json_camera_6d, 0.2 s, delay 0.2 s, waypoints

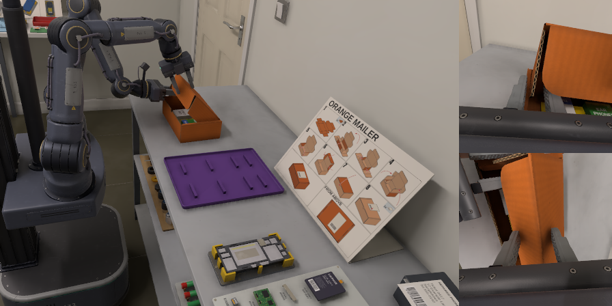R -165 -241 1329, 23 73 64, 90 -41 15, 46. L -202 -247 1434, 88 -3 47, 43 48 -76, 24. Base. Camera 1479, 12 -83 -54
{"right": {"position": [-0.165, -0.241, 1.329], "rotation": [-0.368, -0.544, 0.754, 0.902, -0.407, 0.146], "gripper": 0.046}, "left": {"position": [-0.202, -0.247, 1.434], "rotation": [0.206, -0.875, -0.439, 0.427, 0.484, -0.764], "gripper": 0.024}, "base": [0.000, 0.000, 0.000]}

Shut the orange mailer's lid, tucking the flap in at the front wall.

{"right": {"position": [-0.166, -0.238, 1.331], "rotation": [-0.368, -0.551, 0.749, 0.904, -0.400, 0.150], "gripper": 0.050}, "left": {"position": [-0.236, -0.250, 1.416], "rotation": [0.208, -0.876, -0.435, 0.430, 0.482, -0.764], "gripper": 0.024}, "base": [0.000, 0.000, 0.000]}
